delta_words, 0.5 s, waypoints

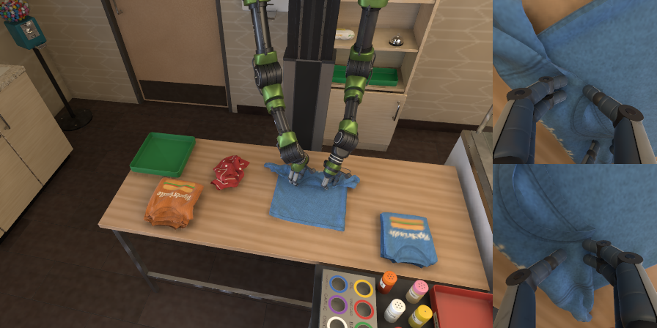R 169 1169 982, -2 100 -2, -67 -3 -74, 21, tips 0 -20 145, 12 18 147, -12 18 147. L 307 1169 946, 2 100 2, -71 3 -70, 21, tips 0 19 145, 12 -18 146, -12 -18 146. Base. Camera 1190, -4 73 68, 100 6 0

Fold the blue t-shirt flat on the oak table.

R right 2 down 2 away 2 close 19t500514495i500490496m500490497 L right 2 down 2 away 2 tipaway 0 close 18t500487494i500510496m500510497 B500500500
